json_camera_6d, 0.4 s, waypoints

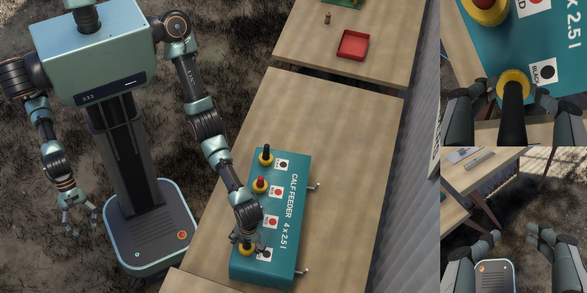R -454 272 1612, 29 92 27, -91 35 -22, 42, tips 0 -31 146, 12 29 147, -12 29 147. L 91 338 1630, 3 58 81, 85 41 -32, 47, tips 0 33 145, 12 -32 146, -12 -31 146. Base. Camera 1685, -3 -58 -81
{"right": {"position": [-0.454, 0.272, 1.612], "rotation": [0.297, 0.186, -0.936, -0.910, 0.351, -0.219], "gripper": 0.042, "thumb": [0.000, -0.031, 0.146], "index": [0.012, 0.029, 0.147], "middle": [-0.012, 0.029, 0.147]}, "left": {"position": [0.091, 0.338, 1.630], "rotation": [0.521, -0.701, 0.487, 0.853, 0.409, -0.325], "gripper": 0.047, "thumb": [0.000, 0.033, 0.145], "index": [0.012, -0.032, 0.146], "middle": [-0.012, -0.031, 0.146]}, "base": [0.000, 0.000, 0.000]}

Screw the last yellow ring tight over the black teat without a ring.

{"right": {"position": [-0.454, 0.272, 1.613], "rotation": [0.297, 0.185, -0.937, -0.910, 0.351, -0.219], "gripper": 0.042, "thumb": [0.000, -0.031, 0.146], "index": [0.012, 0.029, 0.146], "middle": [-0.012, 0.029, 0.147]}, "left": {"position": [0.091, 0.338, 1.630], "rotation": [0.789, -0.511, 0.341, 0.614, 0.631, -0.475], "gripper": 0.055, "thumb": [0.000, 0.037, 0.145], "index": [0.012, -0.036, 0.147], "middle": [-0.012, -0.036, 0.146]}, "base": [0.000, 0.000, 0.000]}
